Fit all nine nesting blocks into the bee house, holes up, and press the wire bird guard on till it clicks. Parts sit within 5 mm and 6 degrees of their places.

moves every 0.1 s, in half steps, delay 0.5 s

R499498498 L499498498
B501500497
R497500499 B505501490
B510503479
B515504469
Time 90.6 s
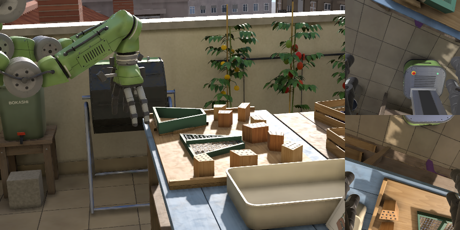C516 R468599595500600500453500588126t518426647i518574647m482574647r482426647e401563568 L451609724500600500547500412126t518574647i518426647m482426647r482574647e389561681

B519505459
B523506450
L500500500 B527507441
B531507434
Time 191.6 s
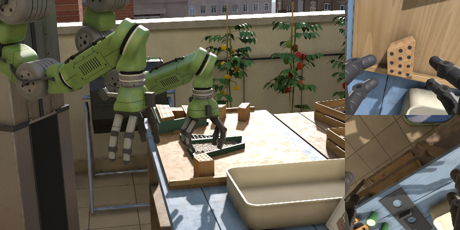C516 R477599524500600500542500591126t518426647i518574647m482574647r482426647e415563561 L521629607500600501595500532071t518544646i518457646m482456646r482544647e459586648

L500504500499500498500t500495500i500505500m500505500r500495500
L500512500
L499524498t500495500i500505500m500505500r500495500
L498532501t500495500i500505500m500505500r500495500
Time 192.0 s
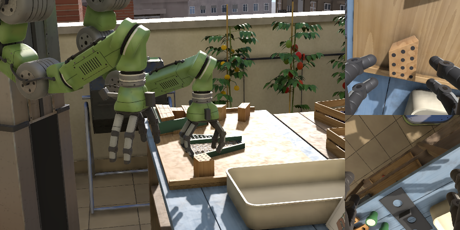C516 R477599524500600500542500591126t518426647i518574647m482574647r482426647e415563561 L521630607500600500595500532071t518544646i518457646m482456646r482544647e459586648

L498528501t500495500i500505500m500505500r500495500
L498516501t500495500i500505500m500505500r500495500
L498506501t500495500i500505500m500505500r500495500
L498502501t500495500i500505500m500505500r500495500
Lt500495500i500505500m500505500r500495500
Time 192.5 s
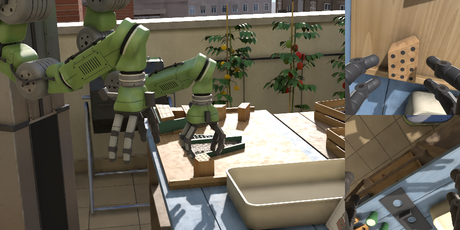C516 R477599524500600500542500591126t518426647i518574647m482574647r482426647e415563561 L521634606500600500595500532062t518539646i518461646m482461646r482539647e458588649

Lt500495500i500505500m500505500r500495500
Lt500501500i500501500m500505500r500495500
Lt500499500i500502500m500501500r500498500
L498498501t500492498i500511497m500510497r500489497
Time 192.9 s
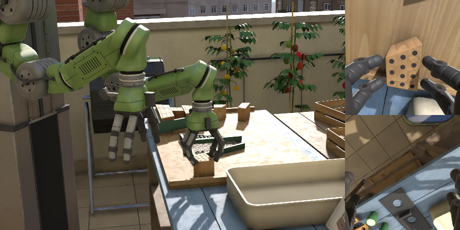C516 R477599524500600500542500591126t518426647i518574647m482574647r482426647e415563561 L521637606500600500595500532050t518532646i518467646m482466646r482534647e458589649

L498490501t500485496i500521494m500519494r500480494
L498476501t500481494i500526491m500526491r500474491
L498448501i500525492m500525492
L502424503500496500500t500483495m500524493
L513414513500490500500
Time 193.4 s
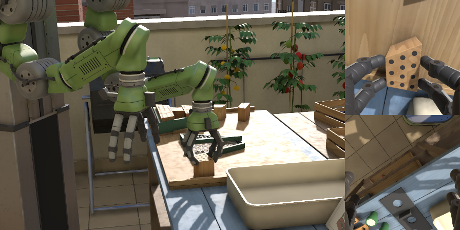C516 R477599524500600500542500591126t518426647i518574647m482574647r482426647e415563561 L521637606500600500595500532043t518529646i518470646m482471646r482529647e458589649

L527420527500480500500
L551446548500466500500
L571472568500450500500
L583490584500440500500
